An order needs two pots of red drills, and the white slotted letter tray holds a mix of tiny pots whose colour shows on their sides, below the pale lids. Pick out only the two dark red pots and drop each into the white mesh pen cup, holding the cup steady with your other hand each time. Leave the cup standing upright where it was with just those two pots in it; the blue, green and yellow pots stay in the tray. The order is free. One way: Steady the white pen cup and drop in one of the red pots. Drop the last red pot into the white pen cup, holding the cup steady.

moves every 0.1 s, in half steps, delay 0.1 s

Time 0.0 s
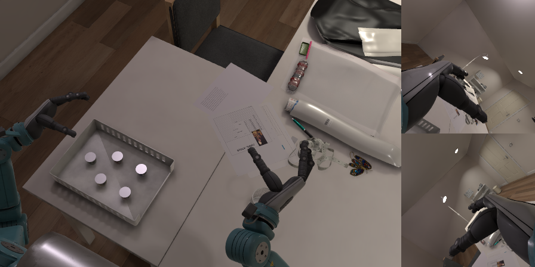C560 R550689349486493599599499514096t515488623i521606624m504606625e567753275 L429722391599489489489504401096t515512623i521394624m504394625e376792334

hold
R503508500 L500508503500500503500t500494501i500506501m500506500
R504518498496498499500 L500522506499498507500t500489501i500511501m500512500
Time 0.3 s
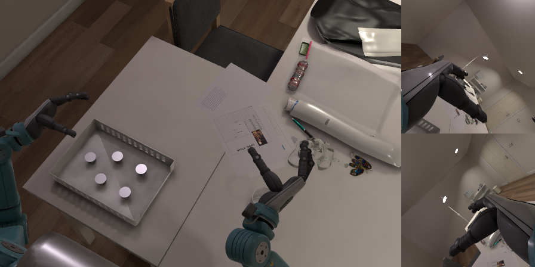C560 R551689349486493599599499514096t515488623i521606624m504606625e567753275 L429722391599489489489504401096t515512623i521395624m504394625e376792334

R511540497491496498500 L499544516499494513500t500489501i500512501m500512500
R518562495487494496500 L500568527498492520500t500488500i500512500m500512500
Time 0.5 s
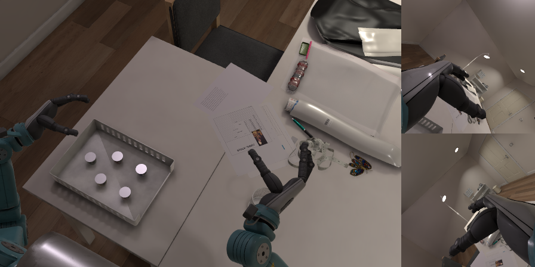C560 R551692349485495599599499515096t515488623i521606624m504606625e567754274 L429726392599493490490503401086t515504624i521403626m504402625e375792333

R525582496486492495500e516542430 L502586540498490526500t500488500i500511500m500512500
R528592496483492495500e515542419 L505592548498490528500t500489501i500506501m500504500
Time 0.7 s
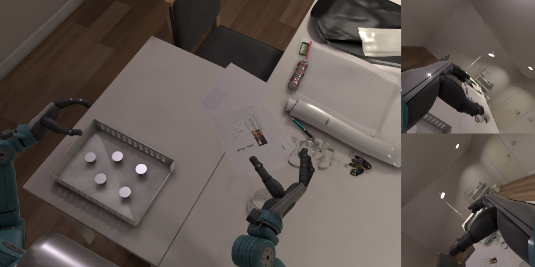C560 R553700349483500599599498517096t515488623i521606624m504606625e568758269 L429734395600500493493502400073t515498624i521410626m504409625e374793331

R528598496481490494500e512538416 L505594551497488530500t500498500i500501500m500501500
R527598495481490494500e509532416 L503594549497488530500t500498500i500501500m500501500
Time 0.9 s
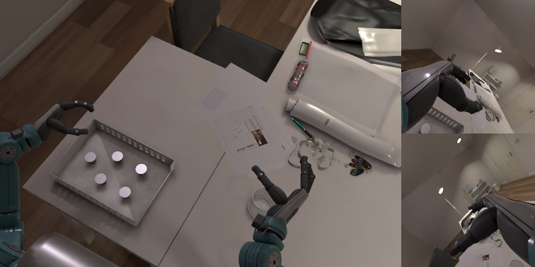C560 R556710348480507598598498520096t515488623i521606624m504606625e570762261 L430744401599511496496501400062t515491625i521414626m504413625e373793329

R527598495483492495500e507524419 L503598544498488531500t501484498i500511499m500507499
R528596496483492495500 L501600534498488531500t500499500i500500499m500503500
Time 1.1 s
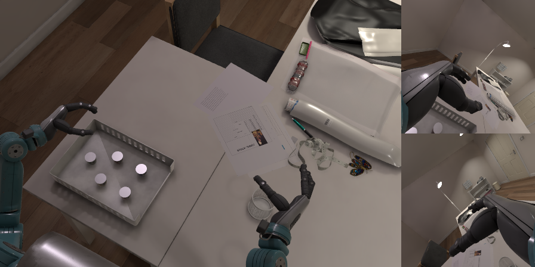C560 R559721348476514596597497524096t515488623i521606624m504606625e571766252 L430755406598521500501499400062t515491625i521415626m504413625e372794328

R528598496480490495500 L496604519497488533500t500495500i500503500m500503500
R528598496480490495500 L493606505497486533500t499508500i500496500m500499500
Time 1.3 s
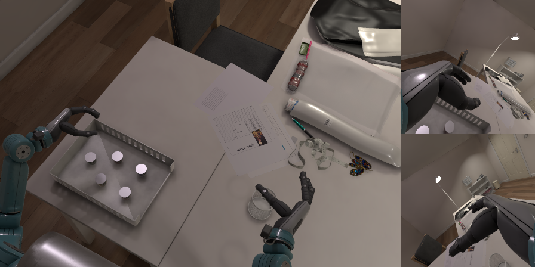C560 R562731347474520594596496528096t515488623i521606624m504606625e571768244 L430766409594533504505499400052t516484624i521418625m504417625e372794326

R527596495481492494500 L490606493497486533500i500498500m500499500
R530596495481492494500e501494446 L488606486497488533500
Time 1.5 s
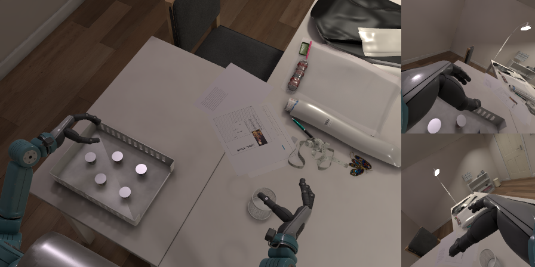C560 R564742347471527592595497531096t515488623i521606624m504606625e571769237 L429778410590544509510499401055t515487624i521417626m504416625e371796323

R528598496481492494500e502488453 L488604486497490530500
R528598496481492494500 L491598489497490524500
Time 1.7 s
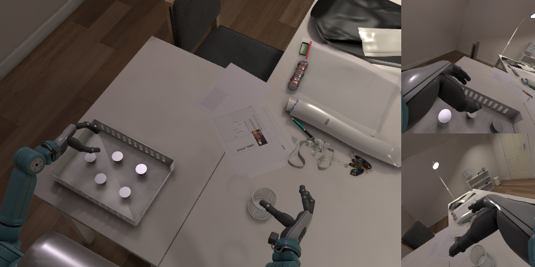C560 R567752346469534589594497534096t515488623i521606624m504606625e571769231 L427789408583554512514499401059t515490624i521416625m504416625e370797318

R528598496480490495500 L495582493498494517500
R528596496481490496500 L497556497500496508500
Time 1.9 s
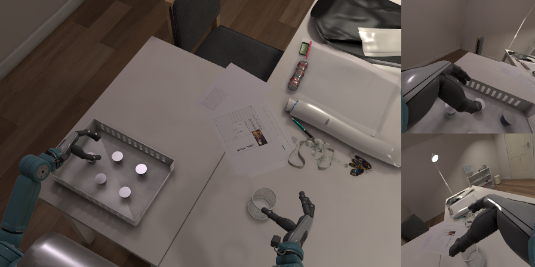C560 R570763345467541585593497538096t515488623i521606624m504606625e571768227 L426800407578560514518499402060t515490624i521416625m504416625e371799313

R527598498483492495500 L500530500
R523600499483492495500 L500512500
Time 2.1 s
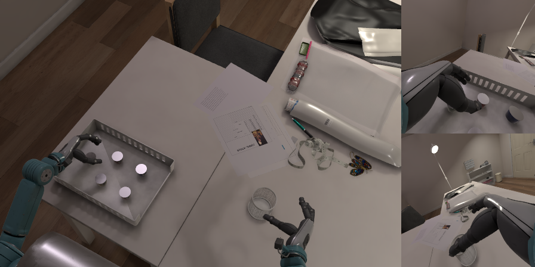C560 R573774345464547581591498541096t515488623i521606624m504606625e571767225 L426805407577562515518500402060t515490624i521416625m504416625e371800311

R517594505486492495500
R510588512487494496500
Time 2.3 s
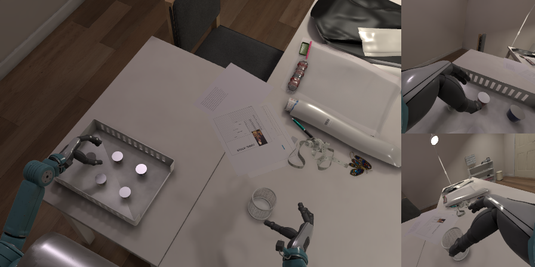C560 R575785345463552577590499544096t515488623i521606624m504606625e570768224 L426806407577562515519500402060t515490624i521416625m504416625e372800310

R502570515e491520519
R496546513496500499500
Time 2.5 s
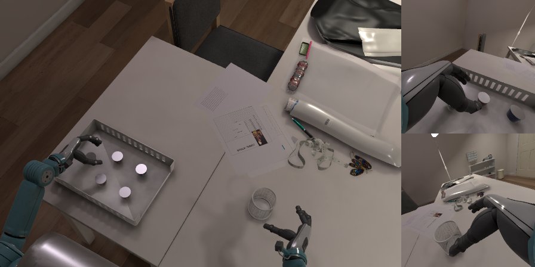C560 R576794346462555574589500546096t515488623i521606624m504606625e569770226 L426806407577562515519500402060t515490624i521416625m504416625e372800310

R496524507
hold
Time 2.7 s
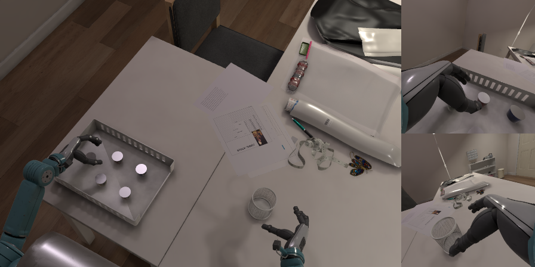C560 R576798347462556573589500546096t515488623i521606624m504606625e568772228 L426805407577562515519500402060t515490624i521416625m504416625e372800310

hold
hold
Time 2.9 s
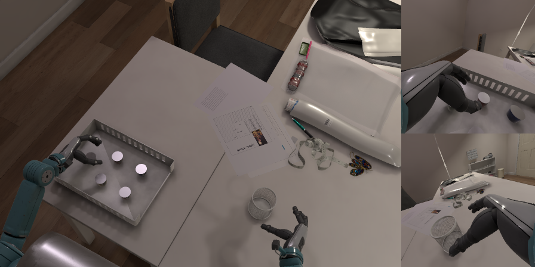C560 R576798348462556573589500546096t515488623i521606624m504606625e568772228 L426805407577562515519500402060t515490624i521416625m504416625e372800310

R496506507 L504506501
R492514514 L511512502
R486526527 L521524503
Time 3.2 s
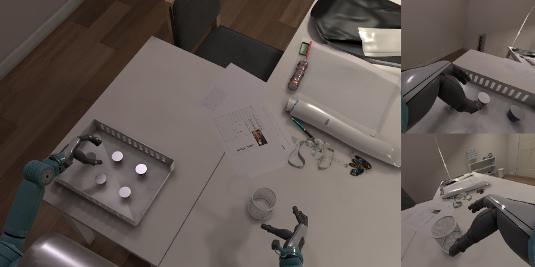C560 R575799348462556573589500546096t515488623i521606624m504606625e568773229 L426806407577562515519500402060t515490624i521416625m504416625e372800310

R482534538 L530532506
R478540545 L534538507
